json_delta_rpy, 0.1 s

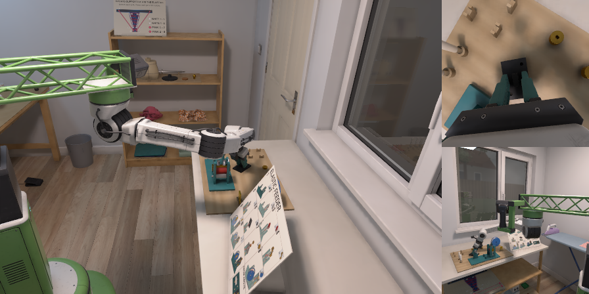R 934 -5 837, 40 14 -91, 33 -94 -1, 28. Base. Camera 109 -1098 1659, 47 74 -47, 85 -52 3

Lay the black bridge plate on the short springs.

{"arm": {"position": {"x": 0.0, "y": -0.3, "z": -0.3}, "grip": 0.07}}
